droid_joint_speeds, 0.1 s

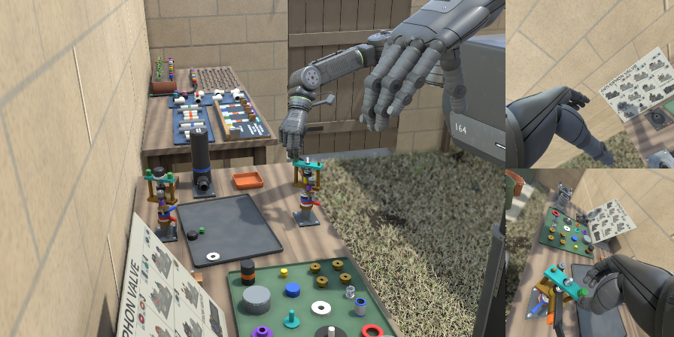R joints 97 101 -109 119 106 -50 -41, 375 -375 1051, 0 -1 -100, 66 75 0, 23, tips 13 22 104, 20 56 105, 5 57 105, -9 34 55, -18 33 49. L joints 152 53 -130 84 108 -73 24, 542 339 1389, 0 0 -100, -100 0 0, 81, tips 13 10 103, 18 -89 104, 3 -90 105, -11 -90 102, -24 -88 86. Torso joints 836. Base. Camera 814 705 1522, -25 -88 -40, -96 29 -3

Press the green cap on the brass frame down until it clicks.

[-0.02, -0.20, 0.01, -0.05, -0.05, 0.09, 0.16, 0.72, 0.000, 0.000, 0.000, 0.000, 0.000, 0.000, 0.000, 0.000, 0.000, 0.000, 0.000, 0.000, 0.000, 0.000, 0.000, 0.00, 0.00, 0.00, -0.01, 0.00, 0.00, 0.00, 0.00, 0.000, 0.000, 0.000, 0.000, 0.000, 0.000, 0.000, 0.000, 0.000, 0.000, 0.000, 0.000, 0.000, 0.000, 0.000, 0.000, 0.000, 0.000, 0.00]
